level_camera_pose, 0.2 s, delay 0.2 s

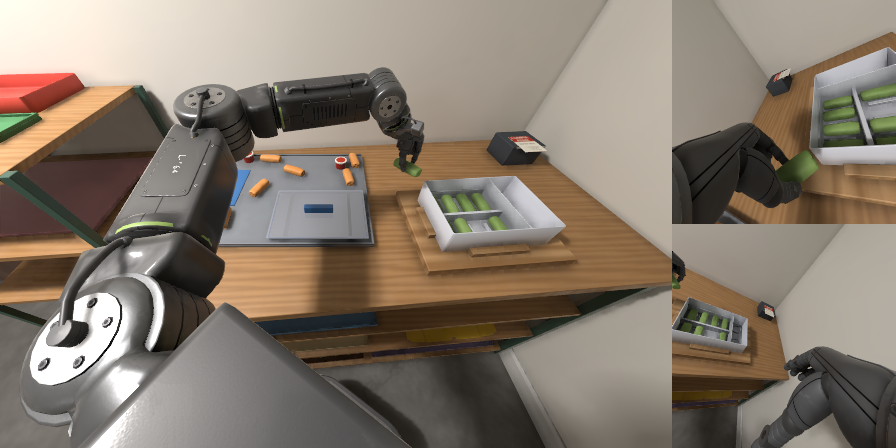R 453 84 41, 0 100 0, 54 0 84, 81, tips 13 -10 103, 18 89 104, 3 90 105, -11 90 102, -24 88 86. L 183 325 489, 9 99 -10, -75 0 -66, 14, tips 13 -21 105, 12 -57 105, 6 -38 52, -9 -35 47, -18 -35 43. Base. Head 33 48. Camera 473, 0 75 66, 100 0 0
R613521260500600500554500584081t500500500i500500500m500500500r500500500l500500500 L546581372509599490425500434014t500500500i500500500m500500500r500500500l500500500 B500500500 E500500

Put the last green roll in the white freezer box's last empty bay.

L571581355506599488409500458000t501487497i502512497
